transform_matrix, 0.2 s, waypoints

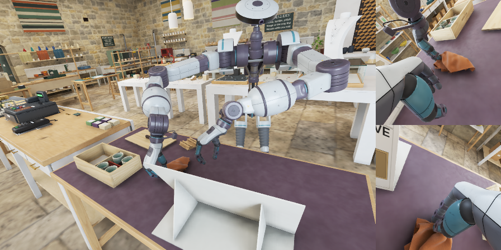R 791 -452 869, -27 20 -94, 76 -55 -34, 0, tips 19 46 154, 31 61 154, 5 60 154. L 704 -245 918, 0 0 -100, -52 86 -1, 40, tips 21 -28 153, 30 -88 155, 6 -89 154. Base. Camera 1463 -106 1421, -88 -26 -39, -24 97 -11
right matrix: 0.589 0.761 -0.274 0.791 0.808 -0.554 0.199 -0.452 -0.001 -0.338 -0.941 0.869; gripper: 0.000; thumb: 0.019 0.046 0.154; index: 0.031 0.061 0.154; middle: 0.005 0.060 0.154
left matrix: -0.856 -0.517 0.004 0.704 -0.517 0.856 -0.005 -0.245 -0.001 -0.006 -1.000 0.918; gripper: 0.040; thumb: 0.021 -0.028 0.153; index: 0.030 -0.088 0.155; middle: 0.006 -0.089 0.154
base: 0.000 0.000 0.000

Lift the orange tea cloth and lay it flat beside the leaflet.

right matrix: 0.582 0.776 -0.243 0.786 0.813 -0.553 0.179 -0.450 0.005 -0.302 -0.953 0.893; thumb: 0.025 0.076 0.142; index: 0.028 0.042 0.146; middle: 0.007 0.051 0.149
left matrix: -0.865 -0.500 0.049 0.698 -0.502 0.860 -0.085 -0.240 0.000 -0.098 -0.995 0.925; middle: 0.006 -0.088 0.155
